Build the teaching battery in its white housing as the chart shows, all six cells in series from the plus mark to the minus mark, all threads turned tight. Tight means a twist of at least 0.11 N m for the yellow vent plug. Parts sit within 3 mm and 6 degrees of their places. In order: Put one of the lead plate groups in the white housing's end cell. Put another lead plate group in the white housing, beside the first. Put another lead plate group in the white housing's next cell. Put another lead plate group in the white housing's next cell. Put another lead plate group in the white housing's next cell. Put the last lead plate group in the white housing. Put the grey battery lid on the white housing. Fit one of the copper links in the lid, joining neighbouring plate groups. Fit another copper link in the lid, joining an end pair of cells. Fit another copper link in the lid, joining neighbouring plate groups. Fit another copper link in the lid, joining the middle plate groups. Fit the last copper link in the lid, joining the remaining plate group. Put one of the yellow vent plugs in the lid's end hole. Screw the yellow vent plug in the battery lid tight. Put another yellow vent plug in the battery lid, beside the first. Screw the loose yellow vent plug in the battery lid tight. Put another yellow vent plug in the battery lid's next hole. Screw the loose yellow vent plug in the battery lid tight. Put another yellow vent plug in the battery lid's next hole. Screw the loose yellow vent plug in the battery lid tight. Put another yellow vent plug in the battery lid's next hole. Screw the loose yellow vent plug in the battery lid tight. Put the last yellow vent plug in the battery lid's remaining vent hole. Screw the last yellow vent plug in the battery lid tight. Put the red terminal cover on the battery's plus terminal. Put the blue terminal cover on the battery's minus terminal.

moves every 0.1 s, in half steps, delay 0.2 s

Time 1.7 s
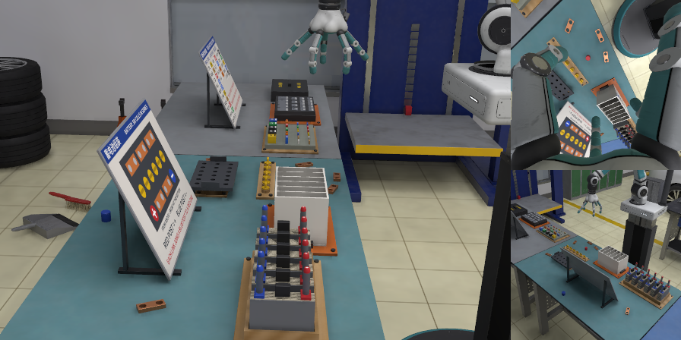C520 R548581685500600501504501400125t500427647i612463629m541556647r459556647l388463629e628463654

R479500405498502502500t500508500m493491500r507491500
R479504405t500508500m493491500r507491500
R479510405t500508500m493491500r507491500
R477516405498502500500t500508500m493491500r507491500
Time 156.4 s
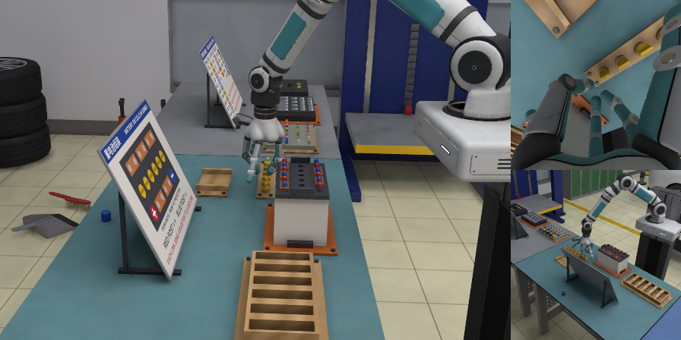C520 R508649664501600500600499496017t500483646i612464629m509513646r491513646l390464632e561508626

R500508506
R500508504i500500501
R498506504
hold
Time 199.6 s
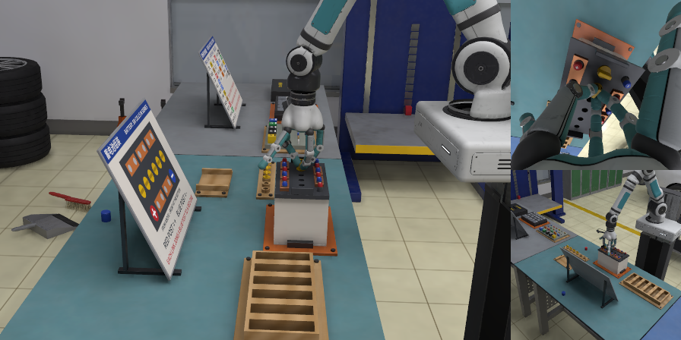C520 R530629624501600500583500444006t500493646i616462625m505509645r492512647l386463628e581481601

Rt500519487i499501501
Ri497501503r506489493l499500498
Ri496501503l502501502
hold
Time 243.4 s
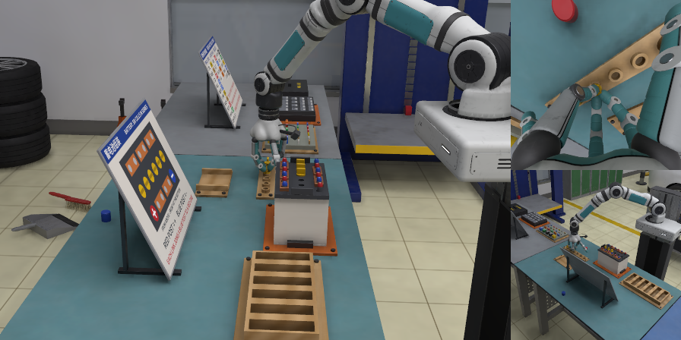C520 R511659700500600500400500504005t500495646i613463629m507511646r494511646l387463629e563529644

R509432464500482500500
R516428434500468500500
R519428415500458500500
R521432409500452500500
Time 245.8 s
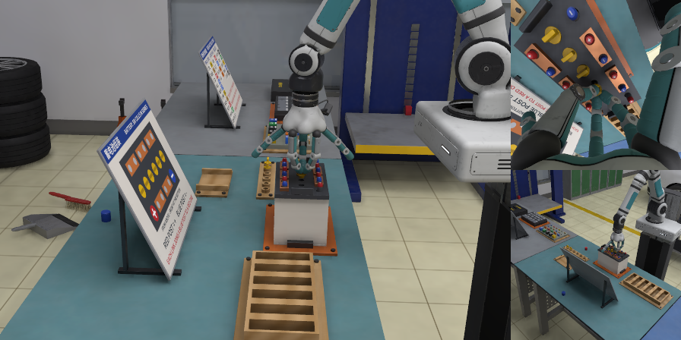C520 R530626608500600500496500400005t500495646i613463629m507512646r494511646l387463629e584478593

hold
hold
R502500502
R502500504
hold
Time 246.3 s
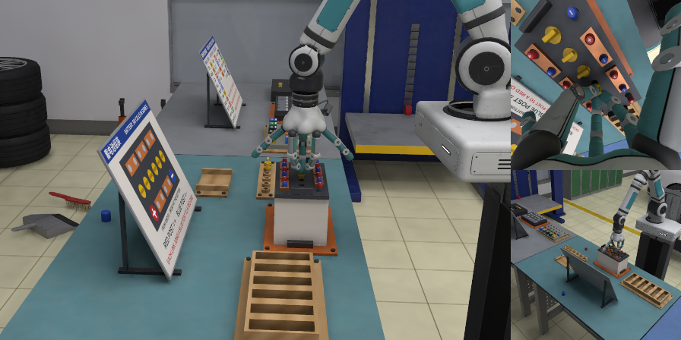C520 R530625608500600500496500400005t500495646i613463629m507512646r494511646l387463629e584478593

hold
hold
R502506502
R502512502
R502514502
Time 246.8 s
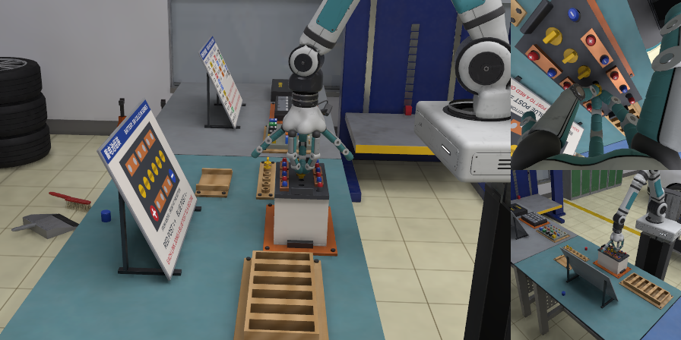C520 R530626608500600500496500400005t500495646i613463629m507512646r494511646l387463629e584478594

R502512502500506500500
R502508498500544500500
R502504496500582500500
R502504498500600500500
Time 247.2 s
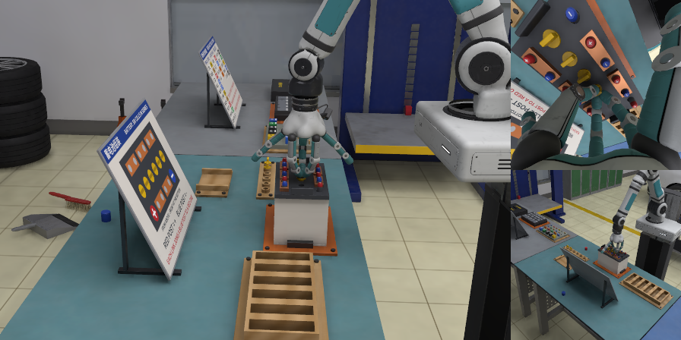C520 R530628608500600500490500400005t500495646i613463629m507511646r494512646l387463629e582479594

R500504498500606500500
R500504498500606500500
R500504498500604500500
R498504498500606500500
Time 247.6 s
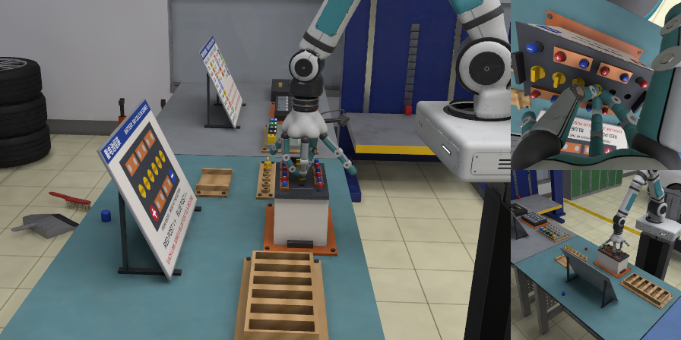C520 R530628608500600500425500434005t500495646i613463629m507511646r494511646l387463629e582479594

R498504500500606500500
R498504500500604500500
R498504502500604500500
R498504502500606502500
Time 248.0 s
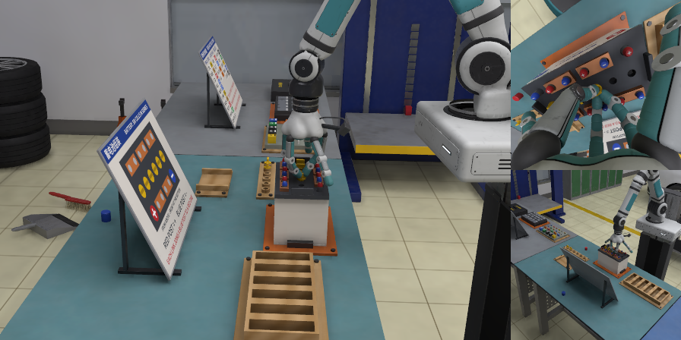C520 R530628607500600500400500507005t500495646i613463629m507511646r494512646l387463629e582479594

R498504502500606502500
R498504504500606500500
R498504504500604500500
R500504504500604500500
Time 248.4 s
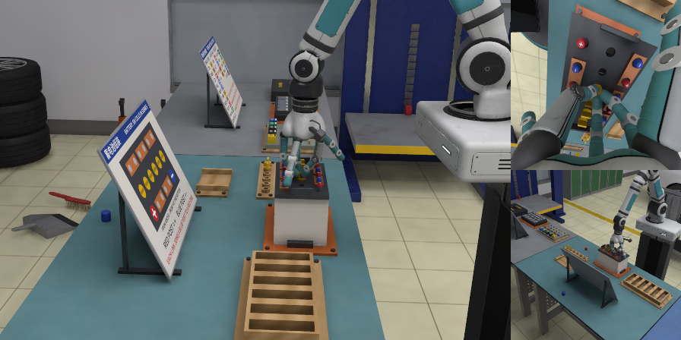C520 R529628607500600500434500576005t500495646i613463629m507511646r494512646l387463629e581479594

R500504504500606500500
R502504504500606500500
R502504504500604500500
R502504504500604500500
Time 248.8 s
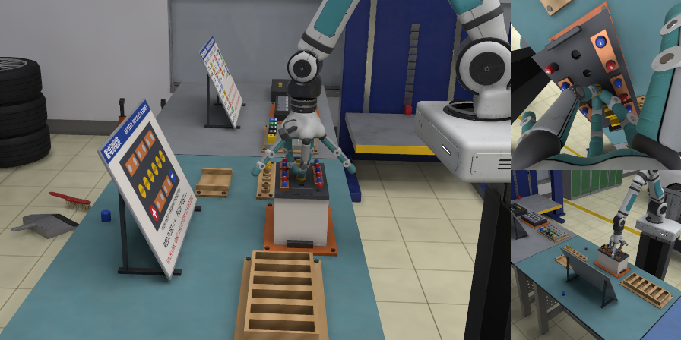C520 R529629607500600501508499600005t500495646i613463629m507511646r494512646l387463629e581480594

R504504504500606500500
R504504504500606502500
R506504504500604500500
R506504502500604500500
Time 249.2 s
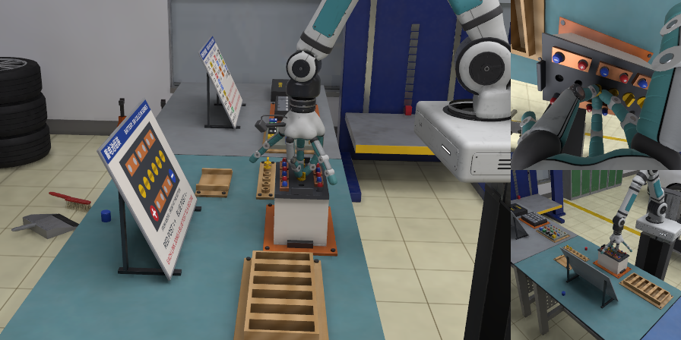C520 R528629608500600500576500565005t500495646i613463629m507511646r494512646l387463629e581480594

R506504502500602500500
R506504502500570500500
R506504500500530500500
hold
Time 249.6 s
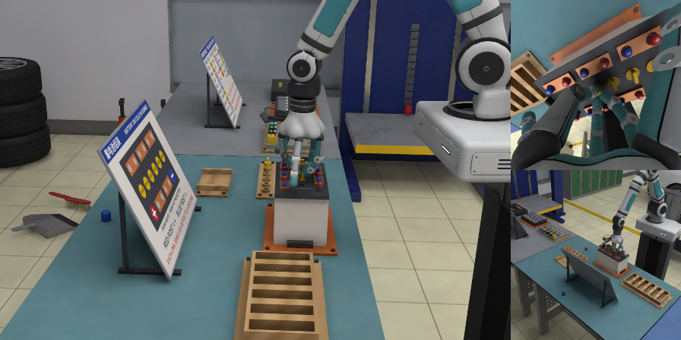C520 R529629608500600500600500496005t500495646i613463629m507511646r495512646l387463629e581480594

hold
R506502500t500514491m494491494r504490494
Rt500506497m498496498r502496498
Rt500499500m501500500r500501500
R504502500
Rm500501500r499501500
R504500500t500500499m500501500
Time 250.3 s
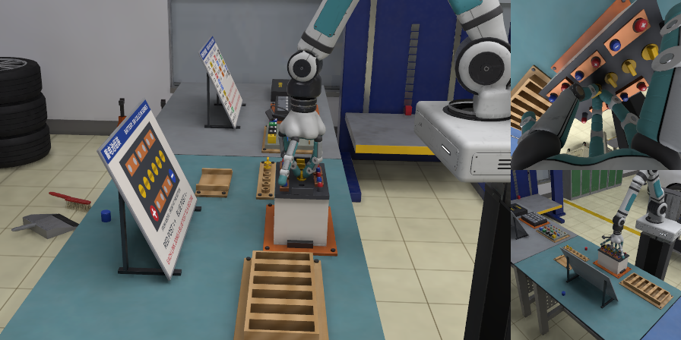C520 R529629608500600500599500490008t500493647i613463629m509512647r494513646l387463629e581480594

R504492500t500498500m501502500r498502500
R504486500498492500500t500493500m503505500r496504500
R502484500500456500500t500489499m503504500r496503500
R502484500500420500500t500492499m502502500r497501500
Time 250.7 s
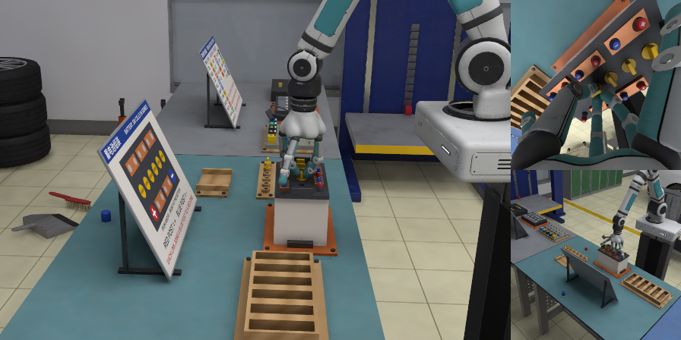C520 R529627608500600500600500492013t500490647i613463629m510514647r492515646l387463629e582479594

R500490500500402500500t500496500r499499500
R502496502500398500500t500500501m499499500
R502498502500398500500m499498500
R502498502500398500500r500499500
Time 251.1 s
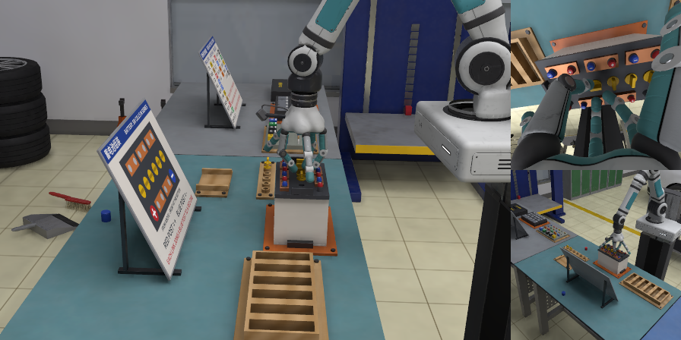C520 R529625608500600500582500557021t500482646i613463629m511516647r490515646l387463629e584478593

R502500500500398500500
R502500500500398500500
R502498500500398500500
R502498502500400500500
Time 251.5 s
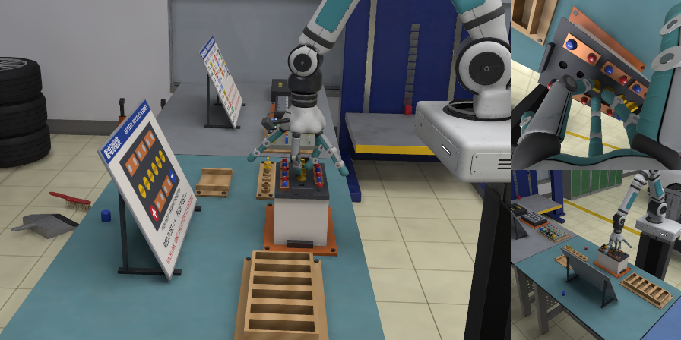C520 R529626608500600501519500598019t500482647i613463629m511514647r489514646l387463629e584478593

R502498502500400500500
R502500500500398500500
R502500500500398500500
R502498500500398498500
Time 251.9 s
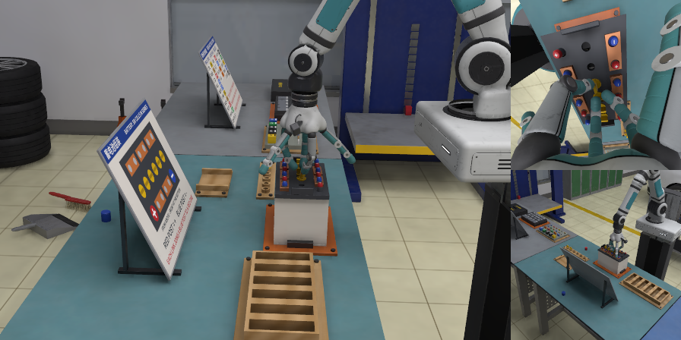C520 R529625608499600500445499584019t500482647i613463629m511514647r489514646l387463629e584478593

R502498500500398498500
R502500500500398500500
R502500502500400500500
R502498502500400500500
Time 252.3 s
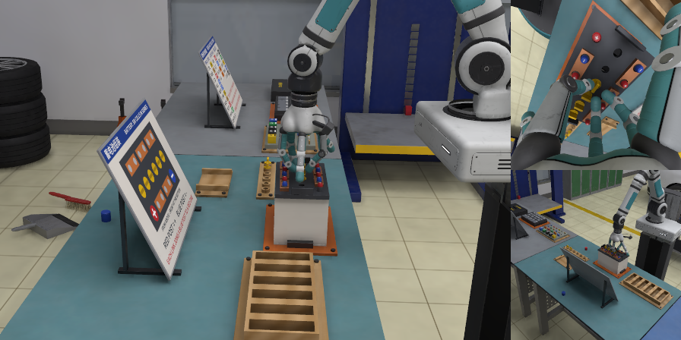C520 R529626608500600500402500521019t500482647i613463629m511514647r489514646l387463629e584478593

R502498500500398500500
R502498500500398500500
R502498500500398500500
R502498502500398500500
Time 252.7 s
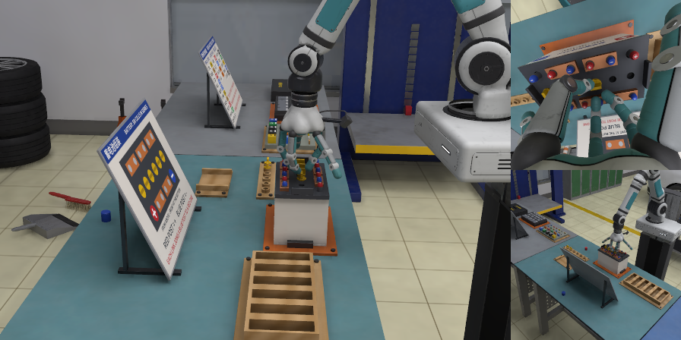C520 R529625608500600500415500447019t500482647i613463629m511514647r489514646l387463629e584478593

R504500502500398500500
R502500500500398500500
R502498500500400500500
R502498500500400500500
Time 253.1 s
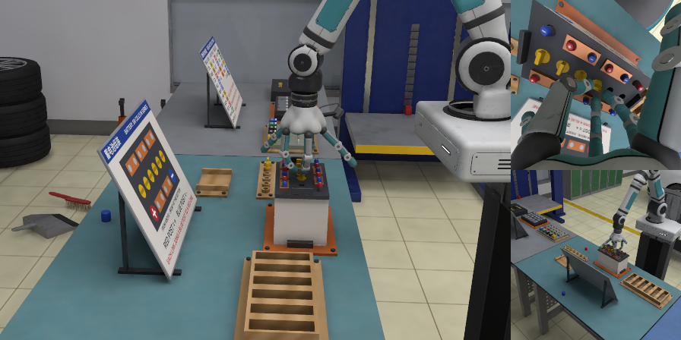C520 R529626608500600500476500403019t500482647i613463629m511514647r489514646l387463629e584478593

R502498500500398500500
R502498500500398500500
R502500502500398500500
R502506502500398500500
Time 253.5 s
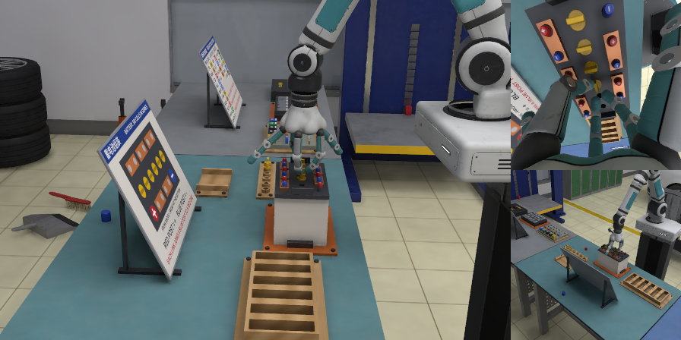C520 R529625608500600500550500414019t500482647i613463629m511514647r489514646l387463629e584478593

R502510502500412500500
R502514500500450500500
R502514500
R502508500
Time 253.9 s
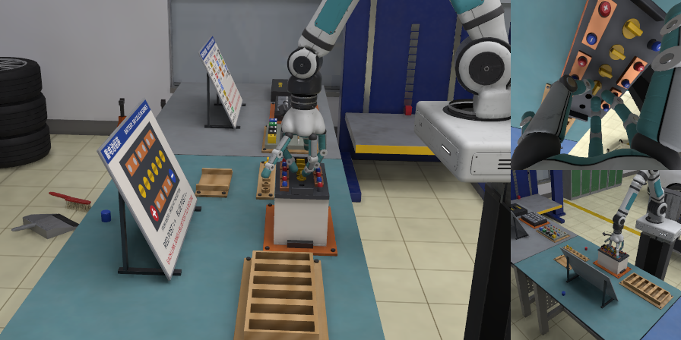C520 R529628608501600500591499458019t500482647i613463629m511514647r489514646l387463629e582479594

hold
hold
Rt500503500m498497500r502497500
Rt500515495m494492496r506492497
Rt500515495m493491496
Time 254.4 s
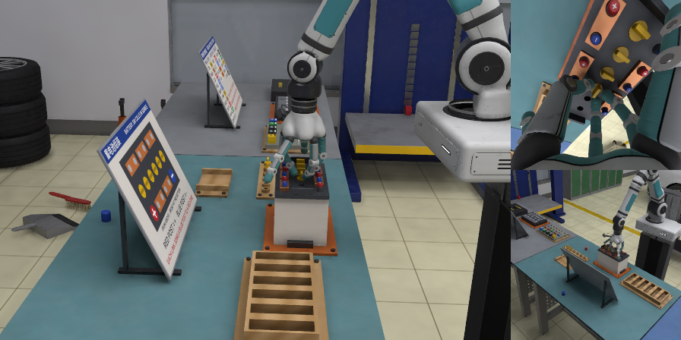C520 R529629608501600500591500458018t500483647i613463629m510514647r490514646l387463629e581480594

Rt500515494m493491495r507491495
Rt500516492m494492495r507489493
Rt500517492m493491494
R504500502t500518490
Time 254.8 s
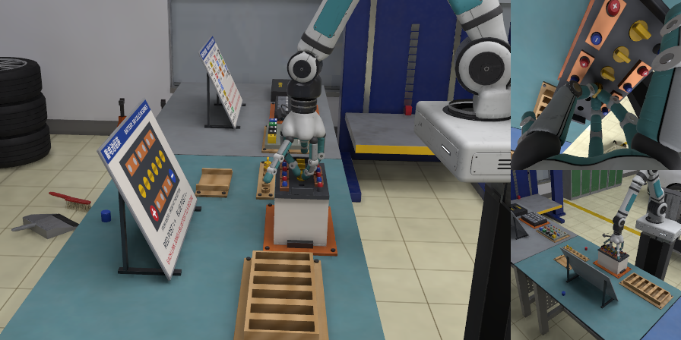C520 R529629608500600500591500458006t500492646i613463629m506508645r492512647l387463629e581480594

Rm494490493
hold
Rm494488492
hold
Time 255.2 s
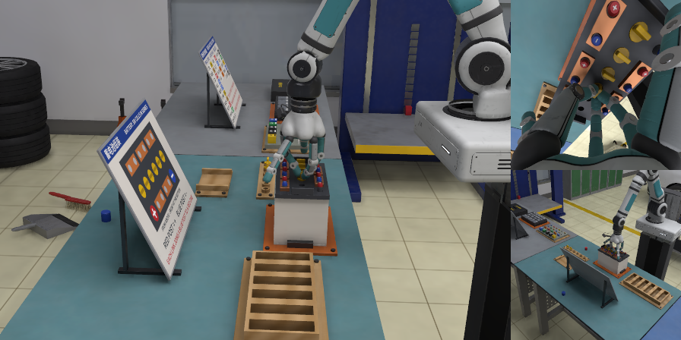C520 R529629608500600500591500458006t500494646i613463629m505509645r491513647l387463629e581480594

hold
R504500502500544500500
R502500502500590500500
R504500502500606500500
R504500502500606500500
R504500500500606500500
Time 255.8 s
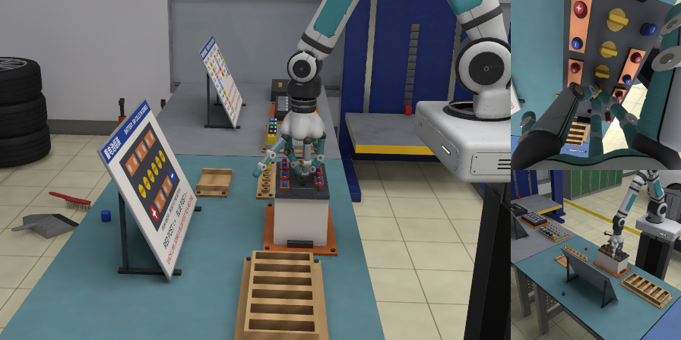C520 R529629608500600500557500418006t500494646i613463629m505509645r491513647l387463629e581480594

R504500500500604500500
R504500500500602500500
R504500500500602500500
R504502500500602500500
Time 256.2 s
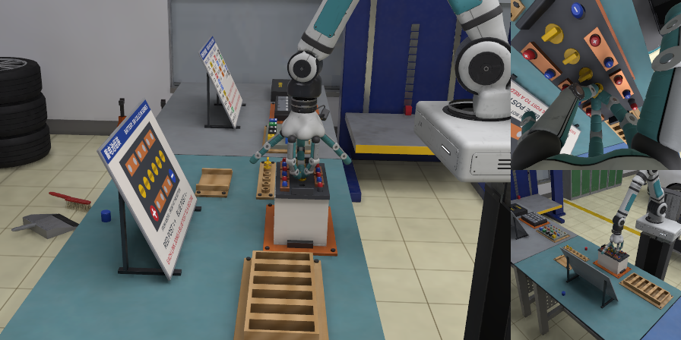C520 R529629608500600500482500402006t500494646i613463629m505509645r491513647l387463629e581480594

R502502498500602502500
R502500498500602502500
R502500498500600500500
R502502498498600500500
